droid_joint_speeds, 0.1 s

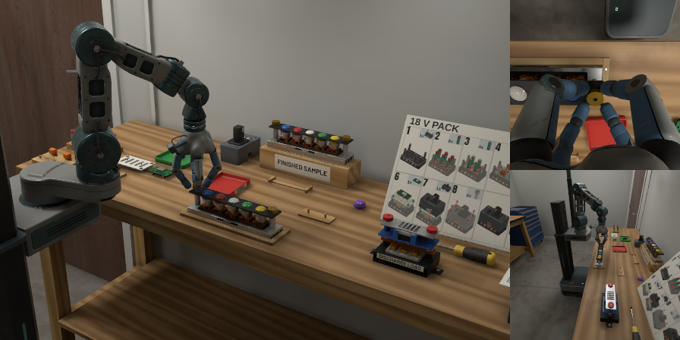R joints 75 -41 -4 132 0 52 -79, 321 -310 93, 0 0 -100, 71 70 0, 31, tips 0 -25 157, 25 0 157, 0 25 157, -25 0 158. Torso joints 589. Base. Camera -1007 -1400 875, 76 51 -40, 56 -83 0

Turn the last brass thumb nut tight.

[0.23, -0.31, 0.12, -0.12, -0.01, 0.01, -1.97, 0.81, 0.000, 0.000, 0.000, 0.000, 0.000, 0.000, 0.000, 0.000, 0.000, 0.000, 0.000, 0.000, 0.000, 0.000, 0.000, 0.00]
